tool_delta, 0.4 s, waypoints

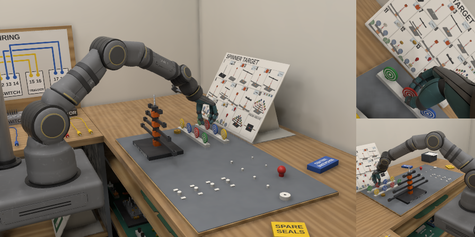R 90 434 1381, 0 100 0, 91 0 41, 17, tips 13 24 104, 20 54 106, 6 54 105. Base. Camera 487, -1 29 96, 100 4 0

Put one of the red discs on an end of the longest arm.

R500500501500500500486t501507498i500496499m499496499
